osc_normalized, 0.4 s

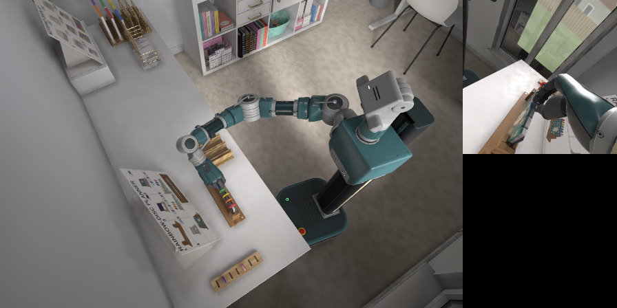R 560 -102 925, -17 23 -96, -36 89 27, 0, tips 15 41 123, 23 52 125, 6 54 126, -10 43 56, -22 42 51. Base. Camera 633 310 1990, -13 -44 -89, -95 32 -1

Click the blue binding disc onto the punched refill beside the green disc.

[0.001, 0.000, -0.030, 0.000, 0.000, 0.000, 1.00, -0.003, -0.031, 0.012, 0.001, 0.015, 0.005, 0.001, 0.017, 0.007, 0.000, 0.000, 0.000, 0.000, 0.000, 0.000, 0.000, 0.000, 0.000]
